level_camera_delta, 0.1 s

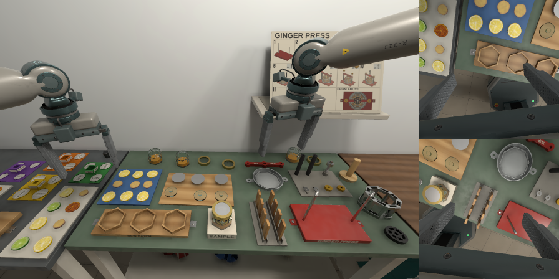R 225 307 430, -1 100 5, 97 -1 25, 128. L -359 349 385, 0 100 0, 94 0 34, 128. Base. Head -20 32. Camera 607, 0 54 84, 100 0 0

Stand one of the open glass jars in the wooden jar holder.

R526494504504506500500 L500500500
